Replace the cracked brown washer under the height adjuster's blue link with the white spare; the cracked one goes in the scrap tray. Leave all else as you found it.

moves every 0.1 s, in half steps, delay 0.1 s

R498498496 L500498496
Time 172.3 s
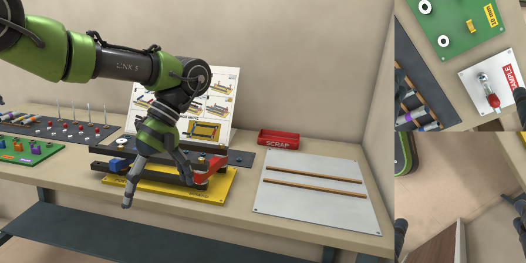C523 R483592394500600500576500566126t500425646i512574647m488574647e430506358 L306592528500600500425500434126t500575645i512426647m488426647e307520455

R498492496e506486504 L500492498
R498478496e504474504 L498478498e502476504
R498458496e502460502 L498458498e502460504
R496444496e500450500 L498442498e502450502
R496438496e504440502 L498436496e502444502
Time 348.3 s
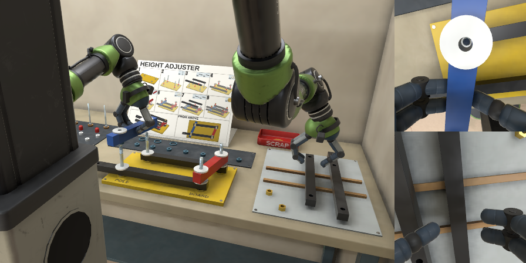C523 R586611460491600503405491529044t500469630i512530630m488529630e531541389 L455594474492600504584509446019t500518628i512482630m488482630e412549402

L498506498
L500514498502502500500
L500518498
L500516498
L498514498
L498514498
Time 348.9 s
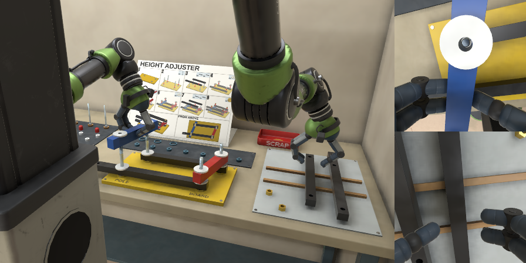C523 R586611460491600503405491529044t500469630i512530630m488529630e531541389 L455597474492600505583510446019t500518628i512482630m488482630e412549401

hold
hold
hold
hold
L498512498
L498526498t500490495i500509496
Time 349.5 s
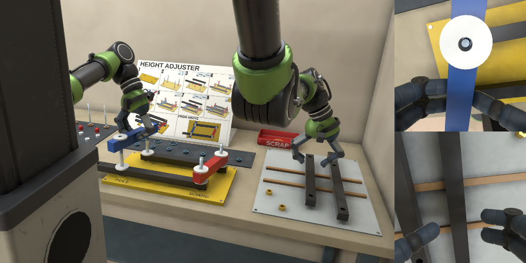C523 R586611460491600503405491529044t500469630i512530630m488529630e531541389 L455599474492600505583510446019t500518628i512482630m488482630e412549401

L498532498
L500530498
L500526498
L500526498
L498532498
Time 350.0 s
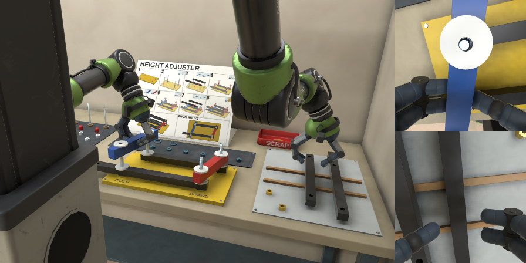C523 R586611460491600503405491529044t500469630i512530630m488529630e531541389 L455605474492600505583510446019t500519628i512482630m488482630e412549401

L498538498
L498538498
L498532498
L500520500
hold
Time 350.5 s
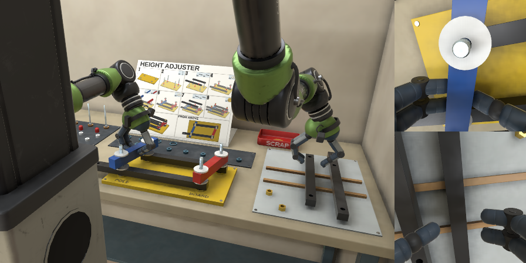C523 R586611460491600503405491529044t500469630i512530630m488529630e531541389 L455612474492600505583510446019t500519628i512482630m488482630e412549401

hold
L498498498
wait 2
L498500498t500495498i500505498m500505498
Lt500500501i500501500m500501500
Lt500501500i500499500m500499500
Lt500503500i500497500m500497500
Lt500504499i500496499m500496499
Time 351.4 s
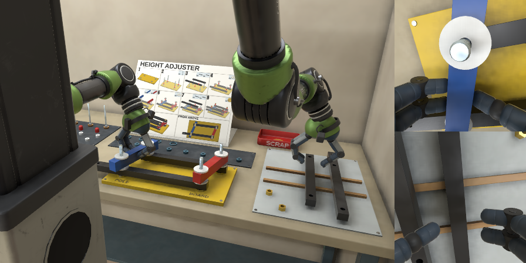C523 R586611460491600503405491529044t500469630i512530630m488529630e531541389 L455613474492600505583510446022t500520629i512480630m488481630e412549401

Lt500508500i500492500m500492500
Lt500507500
Lt500505501
hold
hold
L500486498
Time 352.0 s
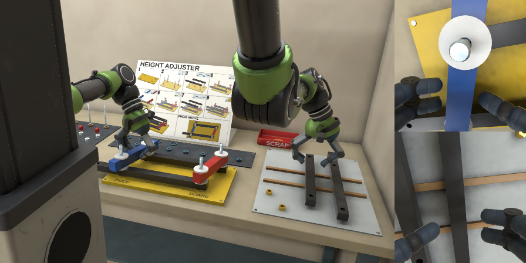C523 R586611460491600503405491529044t500469630i512530630m488529630e531541389 L455614474492600505583510446039t500529629i512473630m488473630e412549401

L500464500
L500436500
L498412498
L494404498500496500500t500495500i500505500m500505500
L486412497500492500500
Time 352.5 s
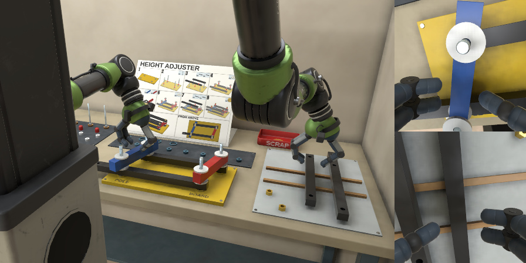C523 R586611460491600503405491529044t500469630i512530630m488529630e531541389 L456605474492600505583510446039t500529629i512472630m488472630e412549401

L468434498498480500500t500495500
L444460500498464500500t500498499i500501500m500501500
L418480500498444500500t500494497i500504499m500504499
L394494501500428498500t500498499i500501500m500501500
L376500499500416498500t500495498i500504499m500504499
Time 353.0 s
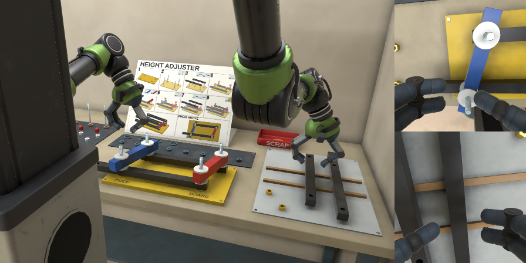C523 R586611460491600503405490529044t500469630i512530630m488529630e531541389 L448593474491600503592509461028t500523628i512477630m488477630e409550398

L368504499500410498500t500502502i500500501m500499501
L366504501502408500500m500499501
L366506501502408500500
L370506501502412500500
L378506499502416500500i500499500
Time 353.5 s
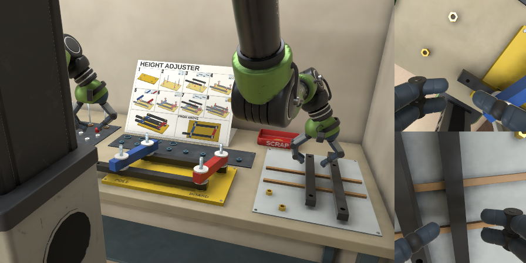C523 R586611460491600503405491529044t500469630i512530630m488529630e531541389 L422593475493600498597507522026t500522629i512479631m488478631e404552387

L396504499502428500500
L420502500502444500500
L446502500502464502500
L470500500500480502500
hold
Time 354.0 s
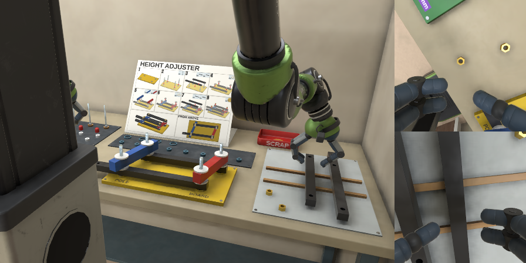C523 R586611460491600503405491529044t500469630i512530630m488529630e531541389 L402594475495600496576506565027t500522630i512478631m488478631e403552381

hold
hold
hold
R498516498
R498536496
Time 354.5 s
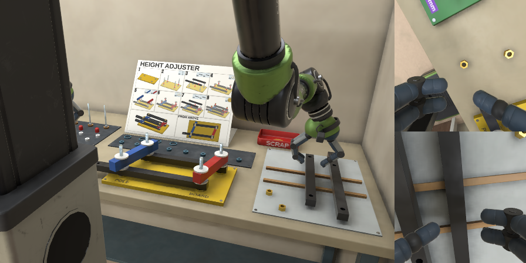C523 R586611460491600503405491529044t500469630i512530630m488529630e531541389 L400594475495600495573507568027t500522630i512478631m488478631e403552381

R498550496
R500556496 L500500498
R500550498
R500540496500502500500
R498524498
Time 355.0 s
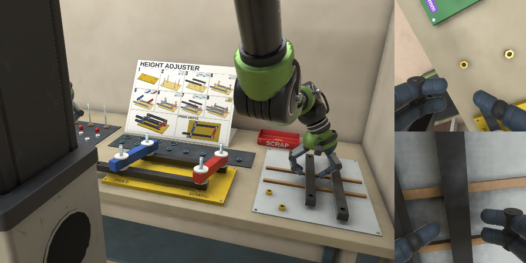C523 R586621460491600503405490529044t500469630i512530630m488529630e533539391 L400595475495600495573507568027t500522630i512478631m488478631e403552381

hold
R498502498500500500500
Rt500505499i500496500m500496500
Ri500495500m500495500
Rt500505500i500495500
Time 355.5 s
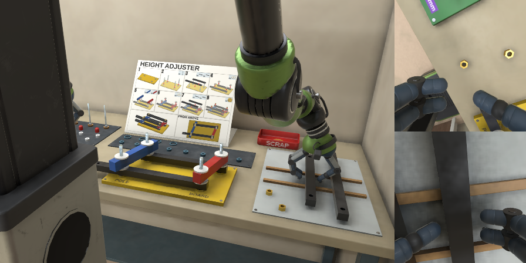C523 R585623459491600503405490530040t500471629i512528630m488528630e533539392 L400595475495600495573507568027t500522630i512478631m488478631e403552381

Rt500505500i500495500m500495500
Rt500505500i500495500m500495500
Rt500505500i500495500m500495500
Rt500505500i500495500m500495500
Rt500505500i500495500m500495500
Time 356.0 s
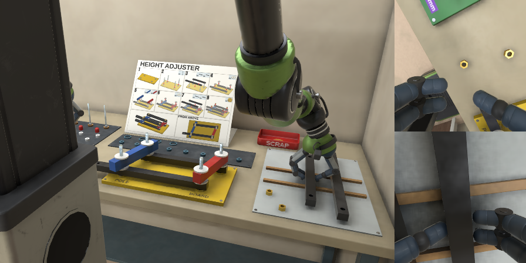C523 R585623459491600503405490530025t500479629i512521630m488521630e533539392 L400595475495600495573507568027t500522630i512478631m488478631e404552381

Rt500499500i500495500m500495500
Rt500502499i500499500m500499500
Rt500507496i500496498m500496498
Rt500513493i500493496m500493496
R500498498t500513492i500492495m500492495
R500486498t500513493i500491496m500491496
R500474498
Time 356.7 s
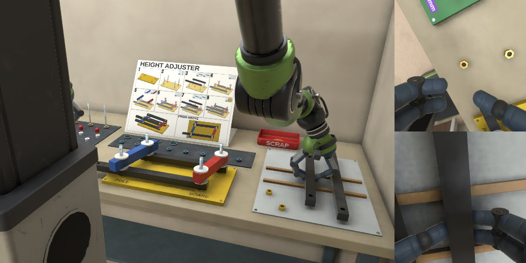C523 R585623459491600503405490530020t500481628i512518630m488518630e533539392 L400595475495600495573507568027t500522630i512478631m488478631e404552381

R500460500t500512494
R500452500
R500450500
R498456498
R498470498
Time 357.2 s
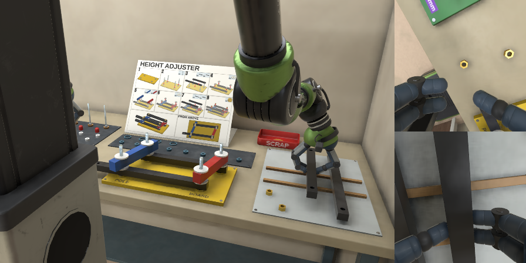C523 R586616460491600503405490530020t500482628i512518630m488518630e532540390 L400595475495600495573507568027t500522630i512478631m488478631e403552381

hold
hold
hold
hold
R500470500
